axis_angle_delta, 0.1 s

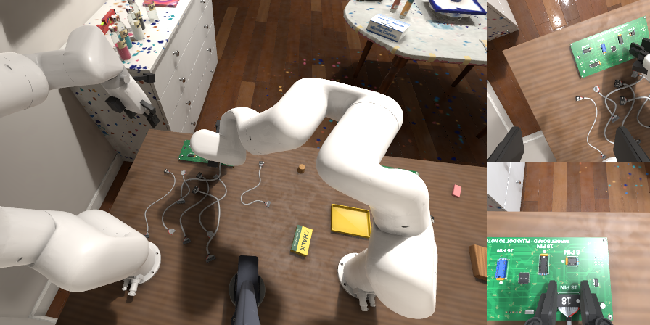R 446 121 49, 49 -5 -87, -9 -100 1, 24. L 444 353 232, 5 -13 -99, -42 -90 10, 89. Camera -89 4 796, 56 3 -83, 6 -100 0

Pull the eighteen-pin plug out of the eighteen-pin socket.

right position: 0.1 0.2 0.7; rotation: 0.71 -0.70 0.06 0.5; gripper: 0.0
left position: 0.0 0.0 0.0
